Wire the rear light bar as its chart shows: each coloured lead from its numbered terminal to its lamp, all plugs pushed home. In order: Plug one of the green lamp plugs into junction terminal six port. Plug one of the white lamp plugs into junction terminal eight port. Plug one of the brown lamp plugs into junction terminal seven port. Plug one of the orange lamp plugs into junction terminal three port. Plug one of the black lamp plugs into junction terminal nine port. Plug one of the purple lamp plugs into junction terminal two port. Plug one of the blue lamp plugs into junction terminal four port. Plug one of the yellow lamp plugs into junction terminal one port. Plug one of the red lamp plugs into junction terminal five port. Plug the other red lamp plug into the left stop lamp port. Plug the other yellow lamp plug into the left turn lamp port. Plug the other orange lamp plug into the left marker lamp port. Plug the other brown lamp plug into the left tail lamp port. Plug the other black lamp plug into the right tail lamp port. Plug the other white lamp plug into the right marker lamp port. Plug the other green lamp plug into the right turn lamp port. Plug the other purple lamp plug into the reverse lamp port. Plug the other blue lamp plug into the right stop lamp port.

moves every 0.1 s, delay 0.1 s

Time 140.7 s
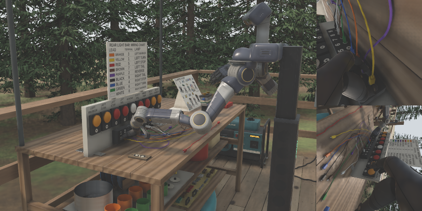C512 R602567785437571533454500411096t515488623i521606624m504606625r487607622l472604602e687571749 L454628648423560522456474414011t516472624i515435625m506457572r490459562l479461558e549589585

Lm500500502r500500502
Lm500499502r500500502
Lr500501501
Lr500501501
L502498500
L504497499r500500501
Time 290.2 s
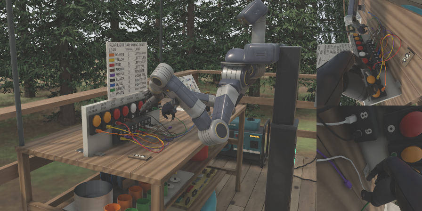C512 R519619732522581554407500537012t515527625i516566625m506543574r490540566l478539559e607596707 L486568564438571533453500412013t515473624i515433626m506456574r490459566l479461559e553584530

R502499500
R501501501501500499500
R501510501506501497500
R500518501512503495500e493497498
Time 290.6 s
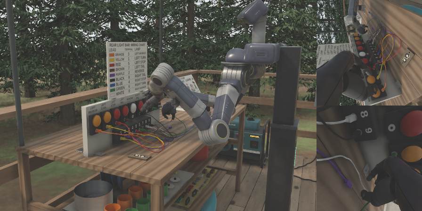C512 R519621732524578557407501538012t515527625i516566625m506543574r490540566l478539559e607596707 L486567564437571533453500412013t515473624i515433626m506456574r490459566l479461559e553584530

R500522501515504494500e489496497
R500522502514504494500
R501521502510502496500
R501520502506501498500t500503500i500498501
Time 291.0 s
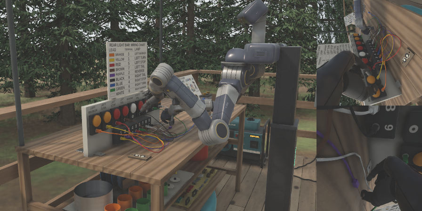C512 R519631733534563570410500543012t515528625i516566625m506543574r490540566l478539559e602595705 L486568564438571533453500412013t515473624i515433626m506456574r490459566l479461559e553584530

R502518501i500497501
R502513500501500500500t500504499i500499499
R501507500t500509498i500493498m500500498r500500499l500500499
Rt500501500i500499500m500500501r500500501l501500500
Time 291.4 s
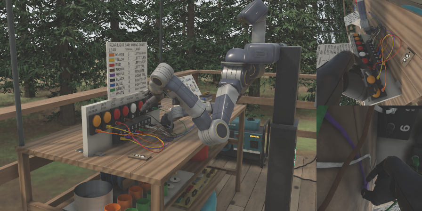C512 R519636734534561571410500543006t515532624i516563625m506543574r490540566l478539559e602596703 L486568564437571533453500412013t515473624i515433626m506456574r490459566l479461559e553584530

hold
Rt500501500i500500499m500500501r500500501
Rt501508498i501493498m500500497r500500497l500500498
Rt500507498i500495498
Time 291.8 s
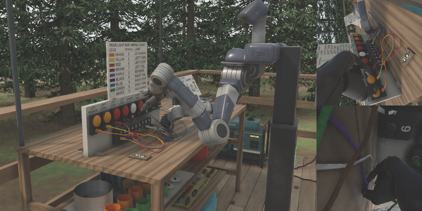C512 R519636734534561571410500543001t515535624i516560624m506543573r490540565l479539558e602596703 L486568564438571533453500412013t515473624i515433626m506456574r490459566l479461559e553584530

Rm500500497l500500497
Rm500500497r500500497l500500498
Rm500500497r500500497l500500498
Rt501503499m500500497l500501498
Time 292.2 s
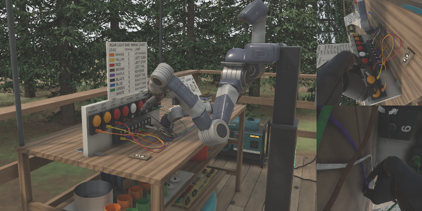C512 R519636733534561571410500543001t515536623i516560624m506544570r490540562l479539556e602596703 L486568564438571533453500412013t515473624i515433626m506456574r490459566l479461559e553584530

R502498501t501505499i501495499m500500497r500501497l500501498
R502489501t501509497i501491497m500500497l501501498
R501479500500499500500t501510497i502490497m500500497r500501497l500501498
R502471499500491498500m500500497l500501498
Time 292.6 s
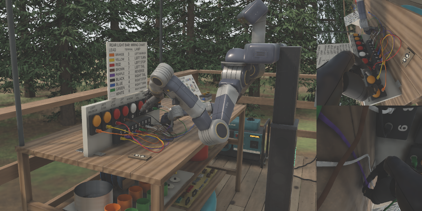C512 R519632733534561571410500543001t515536623i516559624m507544566r491541559l479541553e602596704 L486568564438571533453500412013t515473624i515433626m506456574r490459566l479461559e553584530

R502468497501483497500r499501498l500501498
R501470490502478496500t501511497i501490497m500501498e521503511
R499473482502476496500t501512496i501488496r499501499e518501510
R498478476501476496500m500501499r500501499l500500499
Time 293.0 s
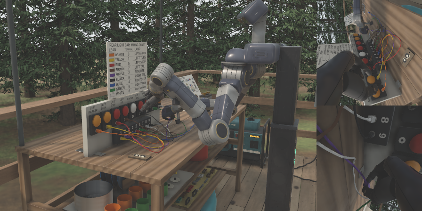C512 R518617728510558581401505509001t515536623i516559624m507545563r490542557l478542552e611597708 L486567564437571533453500412013t515473624i515433626m506456574r490459566l479461559e553584530

R496482473501476495500t501513495i502487495
R495484471502476495500t502515495i503485495r500501499
R495485471502476496500t502516494i503484494
R495487471501476496500t502518493i503482493
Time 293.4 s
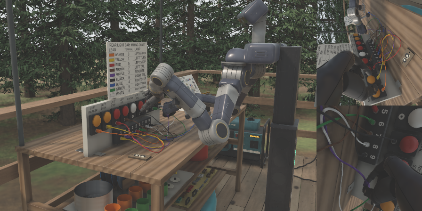C512 R514611715484556581405513473000t515537623i517559624m507545563r490543556l478542551e615597710 L486568564438571533453500412013t515473624i515433626m506456574r490459566l479461559e553584530

R494488471501476496500t503520492i503480491e501491514
R493489472501475496500t503522491i503478490
R490489471501476496500t504524490i505477489
R483489464500479496500i502476489
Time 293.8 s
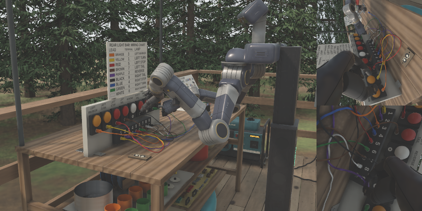C512 R510607703462556573419519444000t513538623i523558624m507545563r490543556l478542551e614592716 L486567564437571533453500412013t515473624i515433626m506456574r490459566l479461559e553584530

R476489457500481496500t507523490
R468492455501482497500
R462495459501483497500
R457500472501483497500
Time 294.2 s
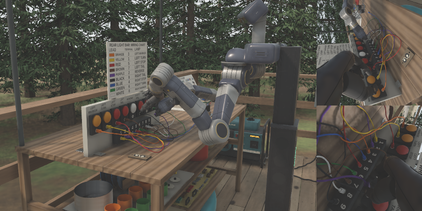C512 R493604682445558560442525423000t514537624i516558624m507545563r490543556l478542551e597583717 L486568564437571533453500412013t515473624i515433626m506456574r490459566l479461559e553584530

R454503486500484498500
R460504499500488499500
R469504507500492499500
R478503510499495500500
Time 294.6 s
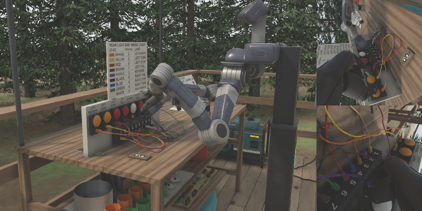C512 R477606681438559552455527415000t515537624i516558624m507545563r490543556l478542551e585574715 L486568564438571533453500412013t515473624i515433626m506456574r490459566l479461559e553584530

R485501508
R493500505
R499499502e497495501
hold
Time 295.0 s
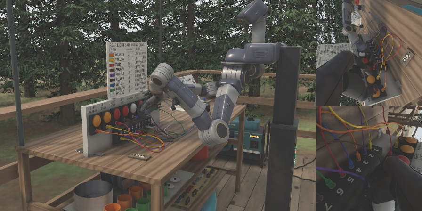C512 R472606683437560550456526414000t515537624i516558624m507545563r490543556l478542551e583571714 L486568564437571533453500412013t515473624i515433626m506456574r490459566l479461559e553584530

hold
hold
hold
hold
hold
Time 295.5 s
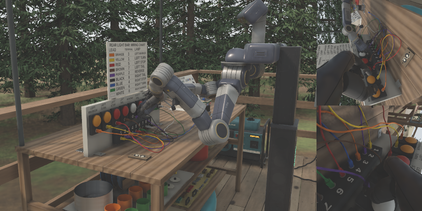C512 R472606683437560550456526414000t515537624i516558624m507545563r490543556l478542551e583571715 L486568564438571533453500412013t515473624i515433626m506456574r490459566l479461559e553584530

hold
hold
hold
hold
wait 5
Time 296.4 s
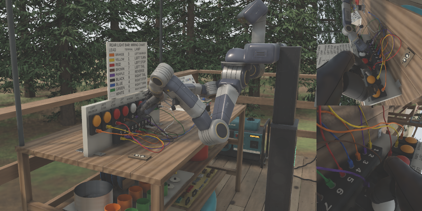C512 R472606683437560550456526414000t515537624i516558624m507545563r490543556l478542551e583571715 L486568564438571533453500412013t515473624i515433626m506456574r490459566l479461559e553584530

hold
hold
hold
hold
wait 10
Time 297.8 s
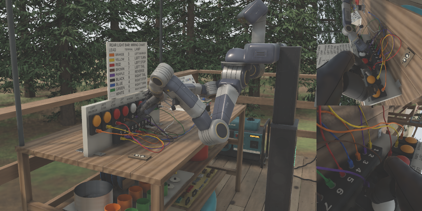C512 R472606683437560550456526414000t516536624i516558624m507545563r490543556l478542551e583571715 L486568564438571533453500412013t515473624i515433626m506456574r490459566l479461559e553584530

hold
hold
hold
hold
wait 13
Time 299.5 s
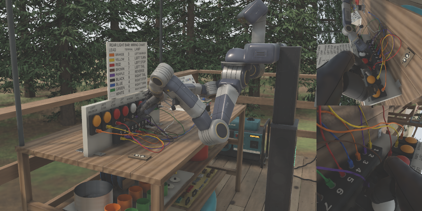C512 R472606683437560550456526414000t516536624i516558624m507545563r490543556l478542551e583571715 L486568564438571533453500412013t515473624i515433626m506456574r490459566l479461559e553584530

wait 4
R500500502
R499500504500501500500
R498500504
R497500503
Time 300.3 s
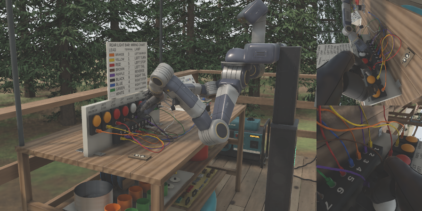C512 R472606684438560550455526414000t516536624i516558624m507545563r490543556l478542551e583571714 L486568564438571533453500412013t515473624i515433626m506456574r490459566l479461559e553584530

R496499503
R496498503
R498498502
R500497501
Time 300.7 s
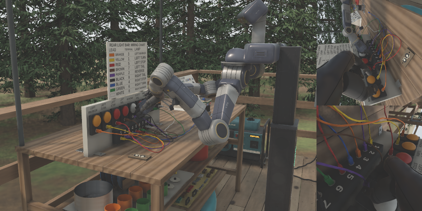C512 R469606685438560550455526414000t516536624i516558624m507545563r490543556l478542551e581570714 L486568564438571533453500412013t515473624i515433626m506456574r490459566l479461559e553584530

hold
R502499503
R503500503
R502502502
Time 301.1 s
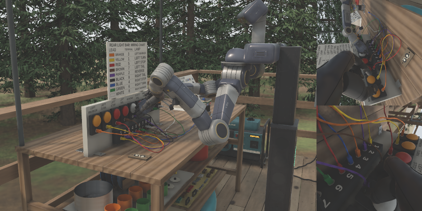C512 R470606686438560550455526414000t516537624i516558624m507545563r490543556l478542551e582570714 L486568564438571533453500412013t515473624i515433626m506456574r490459566l479461559e553584530

R501502501
R501502499t503525490
R501501498
R500499497
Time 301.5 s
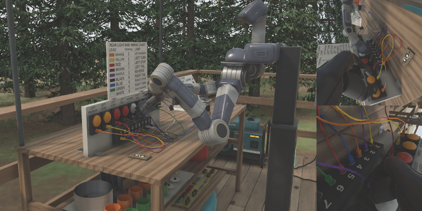C512 R469607685438560550455526414000t516537624i516558624m507545563r490543556l478542551e582570714 L486568564438571533453500412013t515473624i515433626m506456574r490459566l479461559e553584530

R500497498
R501496499
R501496501
R502497502
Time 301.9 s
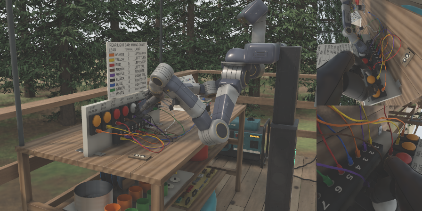C512 R469606685438560550455526414000t516537624i516558624m507545563r490543556l478542551e581570713 L486568564438571533453500412013t515473624i515433626m506456574r490459566l479461559e553584530

R502499503
R501501502
hold
Rt502525489
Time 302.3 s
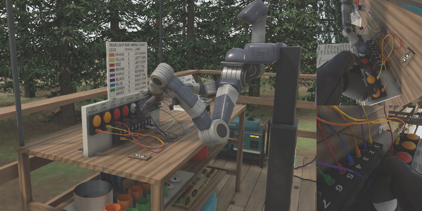C512 R469606685438560550455526414000t516537624i516558624m507545563r490543556l478542551e581570714 L486567564437571533453500412013t515473624i515433626m506456574r490459566l479461559e553584530

hold
hold
R500500501t502526488i505475488
Rt502527487i505474487
R500499500
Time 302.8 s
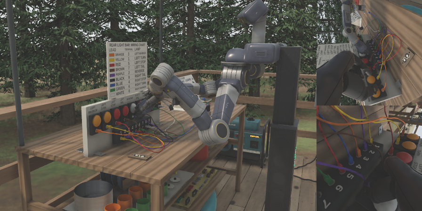C512 R469606685438560551455526414000t516537624i516558624m507545563r490543556l478542551e581570714 L486567564437571533453500412013t515473624i515433626m506456574r490459566l479461559e553584530

hold
R500499500
hold
R499499501
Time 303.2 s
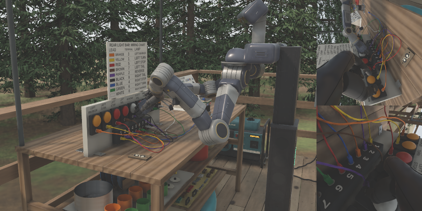C512 R469606685438560551455526414000t516537623i517558624m507545563r490543556l478542551e581570713 L486567564437571533453500412013t515473624i515433626m506456574r490459566l479461559e553584530

R498499502
R497498503
R497498504
hold
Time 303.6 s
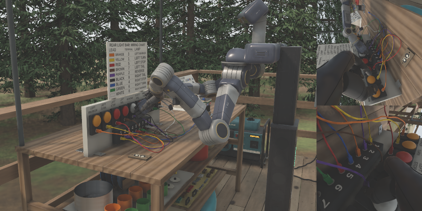C512 R468606686438560550455526414000t516537623i517558624m507545563r490543556l478542551e581569713 L486567564437571533453500412013t515473624i515433626m506456574r490459566l479461559e553584530

hold
R497499503
R497498504
R497498505
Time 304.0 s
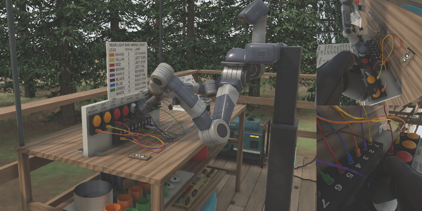C512 R468606686438560550456526414000t516537623i517558624m507545563r490543556l478542551e580569713 L486567564437571533453500412013t515473624i515433626m506456574r490459566l479461559e553584530

R496498506
R495498506
R494498507
R493499508
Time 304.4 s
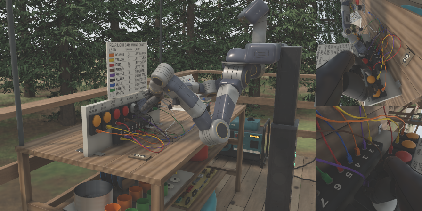C512 R468605686438560550456526414000t517537623i517558624m507545563r490543556l478542551e580569713 L487567564437571533453500412013t515473624i515433626m506456574r490459566l479461559e553584530

R493499508
hold
hold
R499499503t501520492i503479491
R502500501t500507498i501493498
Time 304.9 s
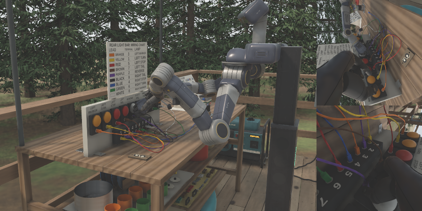C512 R467606687438560550456526414000t517537623i517558624m507545563r490543556l478542551e580569713 L486567564437571533453500412013t515473624i515433626m506456574r490459566l479461559e553584530

R502500500t500499500i500501500
Rt501498500i501502500
R502499501t500497500i500503500
Rt500497500i500504500
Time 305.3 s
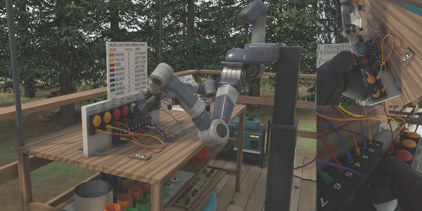C512 R467606686438560550455526414003t516534624i517561624m507545563r490543556l478542551e580569713 L486568564438571533453500412013t515473624i515433626m506456574r490459566l479461559e553584530

Rt500497500
Rt500496500m500500501r500500501l500500501
Rt499496500i499501500m500499505r500498504l500499504
R504498498i499501501m500498507r500499503l500499503
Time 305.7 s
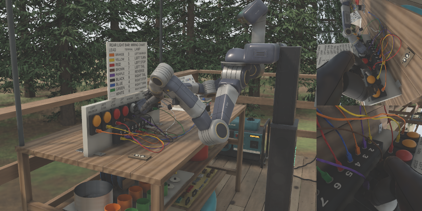C512 R467606687438560551455526414009t516530624i517564625m507545565r490542557l478541552e580569713 L486568564437571533453500412013t515473624i515433626m506456574r490459566l479461559e553584530

R507495496i499502501m500499508r500498506l501498505
R511491495m500498504l500500503
R515487493501500500500t500499501m500500502r500500504l500500503
R522485491502502499500m500500502r500500502l500500502
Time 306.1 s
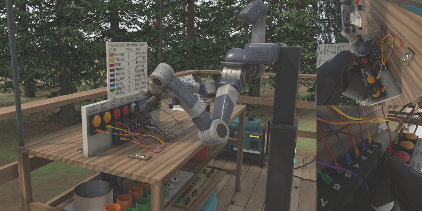C512 R470603685437559551455526414011t515528624i516566626m507542572r490540563l478540556e582570715 L486568564438571533453500412013t515473624i515433626m506456574r490459566l479461559e553584530

R530486490502505497500r500500502
R540490502503508495500r500500502e511500512
R548493518504510493500m499501501r500500502l501500501
R550497532503511493500
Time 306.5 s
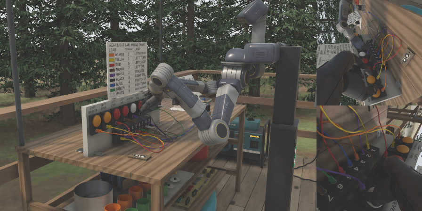C512 R485598684445560558450532419012t515527625i516566626m507543573r490541565l478540558e588570720 L486568564438571533453500412013t515473624i515433626m506456574r490459566l479461559e553584530

R549500539502512493500
R547502541500513494500m500500501l500499501
R546502541499515495500e533507516
R546502541498516496500e535507514
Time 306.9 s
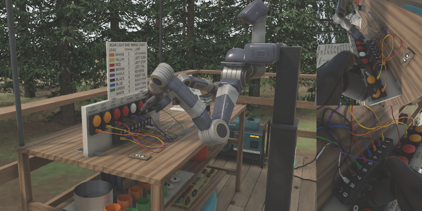C512 R506598700462563567439538430012t515527625i516566626m506543574r490541566l479539559e602574728 L486567564438571533453500412013t515473624i515433626m506456574r490459566l479461559e553584530

R546502542497517497500e538510510
R546502542496519499500e541513506
R547502542495521501500e543514502
R546502543495522503500
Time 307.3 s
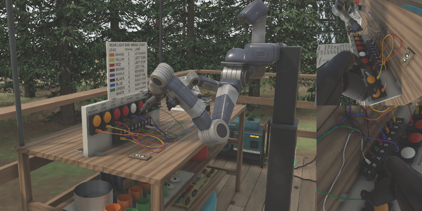C512 R527599718481568571424536446012t515527625i516566626m506543574r490541566l478539560e621580730 L486568564438571533453500412013t515473624i515433626m506456574r490459566l479461559e553584530

R545502542495523505500
R543503540495524506500
R540505538495524507500
R535509537496524508500e531516480
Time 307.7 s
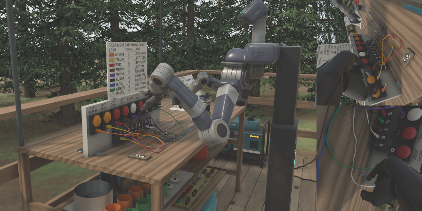C512 R546601736500573568407525473012t515527625i516566626m506543574r490541566l478539560e639588724 L486567564438571533453500412013t515473624i515433626m506456574r490459566l479461559e553584530

R531513536497525508500
R527517535498524508500
R523521534498524509500
R519525533498524509500
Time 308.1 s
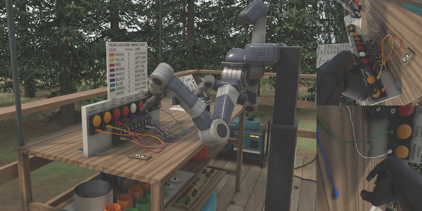C512 R561609753516578561401510513012t515527625i516566626m506543574r490541566l478539560e648596713 L486567564438571533453500412013t515473624i515433626m506456574r490459566l479461559e553584530

R516526531499523508500
R513523526500519506500
R510517519500515505500
R505509510500508503500
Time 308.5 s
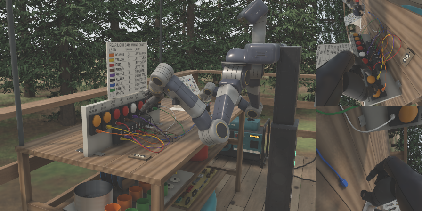C512 R566618763524581554408502539012t515527625i516566626m506543574r490541566l478539560e648601704 L486567564438571533453500412013t515473624i515433626m506456574r490459566l479461559e553584530

R502503503
hold
R501499500501500500500
hold
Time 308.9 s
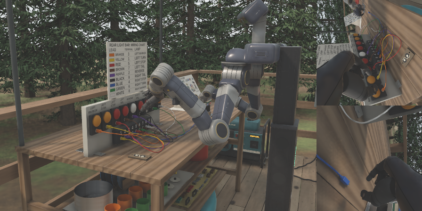C512 R567619765525581553410500543012t515527625i516566626m506543574r490541566l478539560e647601704 L486567564437571533453500412013t515473624i515433626m506456574r490459566l479461559e553584530

hold
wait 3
R500500500
hold
hold
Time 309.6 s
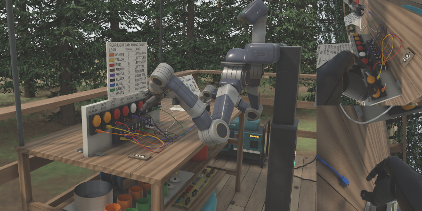C512 R567619765525581554410500543012t515527625i516566626m506543574r490541566l478539560e647601704 L486567564437571533453500412013t515473624i515433626m506456574r490459566l479461559e553584530

hold
R501509498506500497500e501503493
R500519495512499495500e501507483
R498524493514499494500
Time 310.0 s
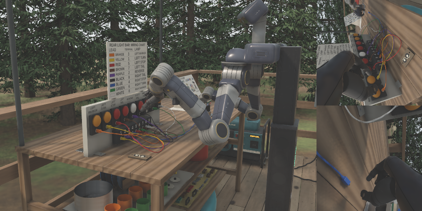C512 R566624764529573562409500543012t515527625i516566626m506543574r490541566l478539560e648603700 L486567564437571533453500412013t515473624i515433626m506456574r490459566l479461559e553584530

R498523493514499494500
R498522494510499495500
R499521495506499497500t500503500i500497500
R500517498t500506499i500495499m500500499r500500499
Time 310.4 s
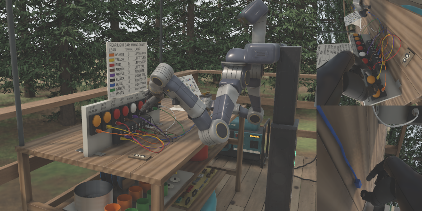C512 R565634762533562572409500541010t515529625i516565626m506543574r490541566l478539560e647606692 L486568564438571533453500412013t515473624i515433626m506456574r490459566l479461559e553584530

R501513500t500503500i500497500m500501500r500499500
R502507500t500505499i500496499m500500499
R502502500t500499500i499500500m500500501
Rt500499500
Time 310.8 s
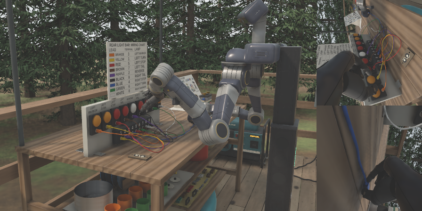C512 R565636762532562572409500541006t515532624i515562625m506543574r490540566l478539560e647606691 L486568564437571533453500412013t515473624i515433626m506456574r490459566l479461559e553584530

Rt500503500i500498500r500501500
Ri500497500
Rt500505500i500496500
Rt500504500i500496500
Rt500502499i500498499m500500499
Rt501507497i501493497m500500498r500500498l501500498
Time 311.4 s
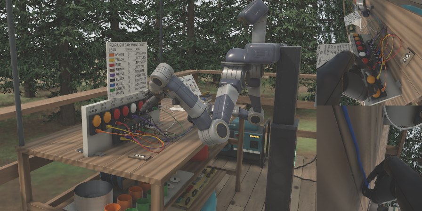C512 R565636762532562572409500541002t515535625i515560626m506543575r490540566l478539560e647606691 L486568564438571533453500412013t515473624i515433626m506456574r490459566l479461559e553584530

Rt501509497i501491497m500500497r500500497
Rt501505499i501495499m500500497l501501497
Rm500500497r500500497
Rm500500497r500500497l500500498
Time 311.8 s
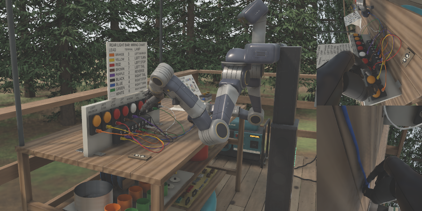C512 R565636762532562572409500541001t515535624i516559625m506544571r490540563l479540557e647606691 L486568564438571533453500412013t515473624i515433626m506456574r490459566l479461559e553584530

Rm500500497l500500498
Rm500500497r500500497l500500498
hold
R501498500t501507498i501494498m500500497r500501498l500501498
R501489500t501511496i502490496m500500497r500501498
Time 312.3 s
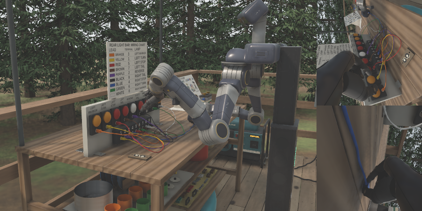C512 R565636762533562572409500541001t515535624i516559625m506544567r490540559l479540554e647606691 L486568564438571533453500412013t515473624i515433626m506456574r490459566l479461559e553584530

R501477500500499499500t501512496i501489496m500500497l500501498
R499465498500493494500t501513496i501488496m500501498r500501498
R494458493499486488500m500501498l500501498e502486535
R486463483500481486500i502488496e499484537
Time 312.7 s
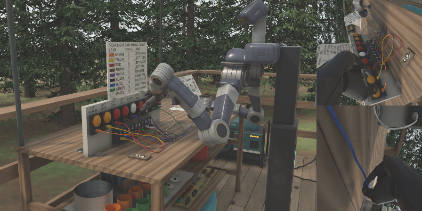C512 R565625761531560574406506535001t515536624i516559625m506544564r490542557l478541552e647603699 L486568564438571533453500412013t515473624i515433626m506456574r490459566l479461559e553584530

R478472474502477488500t502515495i503485495r499501499e496486531
R476479472502476492500t501513496i502487496m500500499r499501499
R478483473501475495500i502487495
R481487476500474498500t502516494i502484494
